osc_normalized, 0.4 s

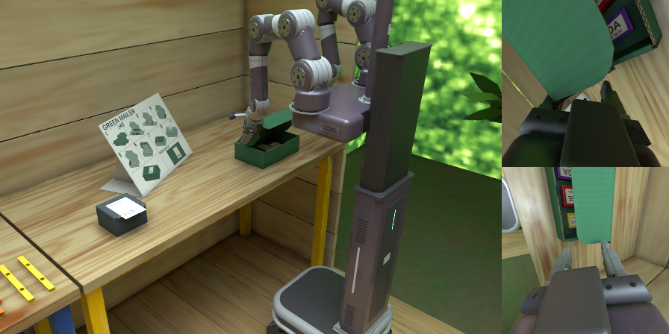R 354 -162 198, 52 20 -83, 82 16 55, 58. L 442 91 135, 58 -26 -78, -49 65 -58, 64. Base. Camera -742 1307 826, 62 -65 -45, -72 -69 1

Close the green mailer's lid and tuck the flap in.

[0.004, 0.465, -0.054, 0.012, 0.086, -0.025, 1.00, -0.002, 0.003, -0.001, -0.001, -0.001, -0.004, -0.42, 0.000, 0.000, 0.000]
